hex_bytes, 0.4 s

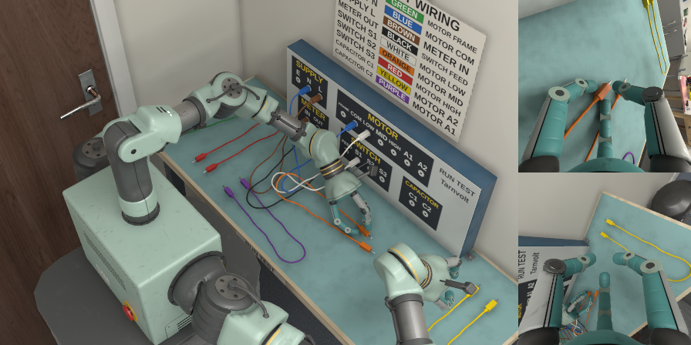R 347 1212 765, 54 77 35, -64 64 -42, 30, tips 0 -23 146, 20 11 147, -20 11 147. L 221 1392 1053, 46 64 -61, 38 -77 -52, 28, tips 0 22 147, 19 -10 147, -20 -10 146. Base. Camera 1411, -2 75 67, 100 3 0

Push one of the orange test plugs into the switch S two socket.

800800800800800800CA88008008008008008008008008007FB7F4810800800800EB58007C38007C181F7FC83D8227FB800800800
